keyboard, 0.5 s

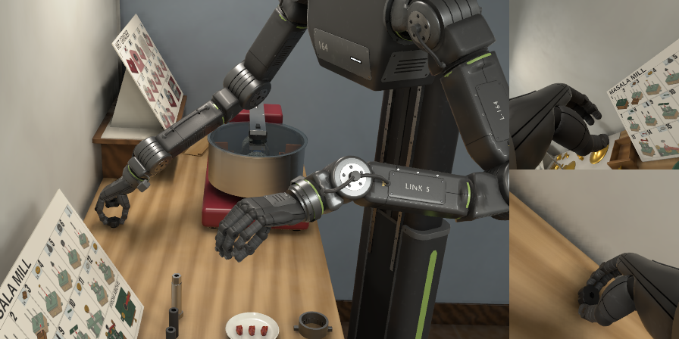R -313 775 1409, -1 100 0, -100 -1 4, 26, tips 13 21 104, 20 59 105, 5 60 105, -8 34 53, -18 33 48. L -10 491 815, -51 82 -26, 73 57 37, 22, tips 12 -22 104, 18 -57 106, 3 -57 106, -11 -58 102, -23 -59 92. Base. Camera 795, 2 40 91, 100 -5 0

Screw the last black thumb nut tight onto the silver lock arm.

R> r90 k3 j6 x15 thumb 0 1 0 index 0 -1 0 middle 0 -1 -1 ring 0 0 -4 little 0 0 -2
